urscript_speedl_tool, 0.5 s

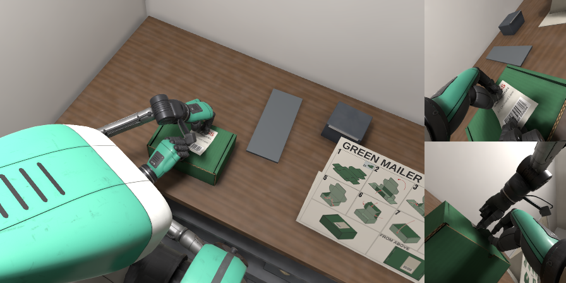R -26 1014 595, 69 53 49, 29 -82 48, 0, tips 17 37 124, 16 56 125, 6 45 63, -10 43 56, -22 42 51. L 26 1030 666, 10 99 6, -82 12 -57, 0, tips 15 -44 121, 24 -48 125, 4 -49 124, -10 -43 55, -22 -42 50. Base. Camera 1124, 4 85 52, 100 -5 0

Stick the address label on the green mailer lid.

speedl(in_tool([0.001, 0.005, 0.005, 0.63, 0.04, -0.16]), a=5) # right
rq_move(250) # right
set_thumb([0.001, -0.002, -0.002]) # right
set_index([0.000, 0.000, 0.000]) # right
set_middle([0.000, 0.000, 0.000]) # right
set_ring([0.000, 0.000, 0.000]) # right
set_little([0.000, 0.000, 0.000]) # right
speedl(in_tool([0.000, 0.000, 0.000, 0.00, 0.00, 0.00]), a=5) # left
rq_move(255) # left
set_thumb([-0.002, 0.002, -0.001]) # left
set_index([0.002, -0.002, 0.000]) # left
set_middle([0.000, 0.000, 0.000]) # left
set_ring([0.000, 0.001, 0.008]) # left
set_little([-0.001, 0.001, 0.004]) # left
set_base([0.000, 0.000, 0.000])
